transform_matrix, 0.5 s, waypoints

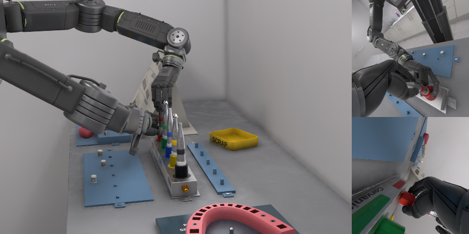R 542 164 57, 84 34 -41, -38 93 0, 24, tips 12 22 104, 19 60 105, 5 57 105, -8 35 47, -18 35 43. L 538 163 136, 0 -1 -100, 61 79 -1, 11, tips 13 -24 104, 18 -49 106, 4 -46 106, -11 -44 103, -23 -50 91. Base. Camera 329 -1433 514, 15 96 -25, 99 -16 -3
right matrix: -0.384 -0.378 0.843 0.542 -0.155 0.926 0.344 0.164 -0.910 0.001 -0.414 0.057; gripper: 0.024; thumb: 0.012 0.022 0.104; index: 0.019 0.060 0.105; middle: 0.005 0.057 0.105; ring: -0.008 0.035 0.047; little: -0.018 0.035 0.043
left matrix: -0.794 0.608 -0.001 0.538 0.608 0.794 -0.010 0.163 -0.005 -0.008 -1.000 0.136; gripper: 0.011; thumb: 0.013 -0.024 0.104; index: 0.018 -0.049 0.106; middle: 0.004 -0.046 0.106; ring: -0.011 -0.044 0.103; little: -0.023 -0.050 0.091
base: 0.000 0.000 0.000

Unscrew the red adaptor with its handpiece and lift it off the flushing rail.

right matrix: -0.384 -0.377 0.843 0.541 -0.155 0.926 0.343 0.165 -0.910 0.001 -0.414 0.057; gripper: 0.009; thumb: 0.014 0.041 0.098; index: 0.019 0.053 0.103; middle: 0.005 0.049 0.102; ring: -0.008 0.036 0.046; little: -0.018 0.036 0.042
left matrix: -0.793 0.609 0.002 0.539 0.609 0.793 -0.002 0.164 -0.003 0.000 -1.000 0.136; gripper: 0.000; thumb: 0.014 -0.044 0.098; index: 0.017 -0.037 0.101; middle: 0.003 -0.040 0.102; ring: -0.011 -0.041 0.103; little: -0.023 -0.042 0.091
